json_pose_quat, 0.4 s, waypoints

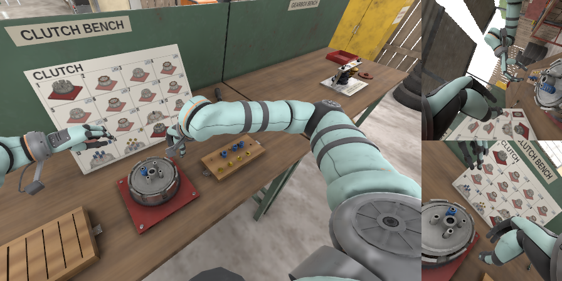R 468 -146 142, 0 0 -100, 99 16 0, 28, tips 12 19 105, 20 59 105, 5 59 106. L 539 21 195, 31 -65 -70, 11 75 -65, 5, tips 13 -27 105, 13 -52 106, 6 -37 62. Base. Head -29 41. Camera 118 -42 550, 60 -37 -71, -48 -87 5
{"right": {"position": [0.468, -0.146, 0.142], "rotation": [0.001, -0.648, -0.761, -0.002], "gripper": 0.028, "thumb": [0.012, 0.019, 0.105], "index": [0.020, 0.059, 0.105], "middle": [0.005, 0.059, 0.106]}, "left": {"position": [0.539, 0.021, 0.195], "rotation": [0.165, -0.003, 0.921, -0.352], "gripper": 0.005, "thumb": [0.013, -0.027, 0.105], "index": [0.013, -0.052, 0.106], "middle": [0.006, -0.037, 0.062]}, "base": [0.000, 0.000, 0.000], "head": [-0.509, 0.708]}

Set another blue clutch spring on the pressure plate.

{"right": {"position": [0.466, -0.297, 0.103], "rotation": [0.000, -0.457, -0.890, 0.001], "middle": [0.005, 0.059, 0.105]}, "left": {"position": [0.538, 0.021, 0.195], "rotation": [0.165, -0.003, 0.922, -0.352], "thumb": [0.013, -0.028, 0.105], "middle": [0.005, -0.037, 0.062]}}
